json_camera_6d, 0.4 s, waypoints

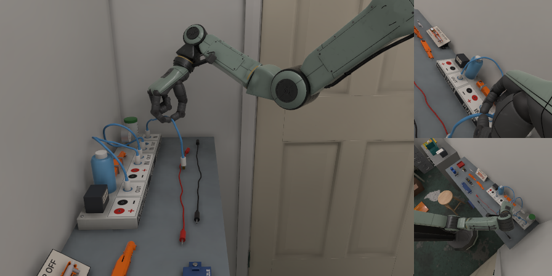R -108 -45 977, 8 97 24, -87 18 -45, 0, tips 23 46 129, 26 63 130, 8 54 76, -13 52 67. Base. Camera 467, 0 -93 -37
{"arm": {"position": [-0.108, -0.045, 0.977], "rotation": [0.481, 0.173, -0.860, -0.873, 0.184, -0.451], "gripper": 0.000, "thumb": [0.023, 0.046, 0.129], "index": [0.026, 0.063, 0.130], "middle": [0.008, 0.054, 0.076], "ring": [-0.013, 0.052, 0.067]}, "base": [0.000, 0.000, 0.000]}

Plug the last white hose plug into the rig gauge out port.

{"arm": {"position": [-0.108, -0.051, 0.974], "rotation": [0.485, 0.154, -0.861, -0.870, 0.183, -0.457], "gripper": 0.000, "thumb": [0.024, 0.060, 0.121], "index": [0.028, 0.050, 0.123], "middle": [0.008, 0.054, 0.076], "ring": [-0.013, 0.051, 0.067]}, "base": [0.000, 0.000, 0.000]}
